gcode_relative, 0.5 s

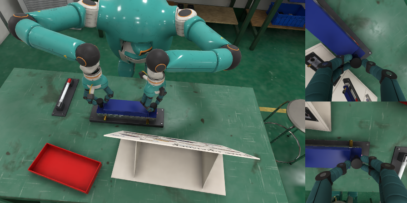R 512 -108 107, 0 -1 -100, 9 -100 1, 22, tips 0 -20 146, 12 19 147, -12 19 147. L 511 109 107, 0 1 -100, -69 73 1, 22, tips 0 21 146, 12 -17 147, -12 -19 147. Base. Camera 971 96 757, -59 1 -81, -6 100 6

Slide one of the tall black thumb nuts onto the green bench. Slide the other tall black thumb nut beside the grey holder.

T1 G91 G1 X0.3 Y0.0 Z0.6 A-0.1 B0.0 C10.9 S3.8
T1 M100 (thumb) 0.0 17.9 -6.9
T1 M100 (index) 0.0 -7.9 -4.2
T1 M100 (middle) 0.0 -8.1 -4.2
T2 G91 G1 X-0.1 Y0.1 Z-0.4 A0.4 B-0.3 C11.9 S3.8
T2 M100 (thumb) 0.0 -17.7 -6.3
T2 M100 (index) 0.0 7.3 -3.7
T2 M100 (middle) 0.0 13.5 -4.2
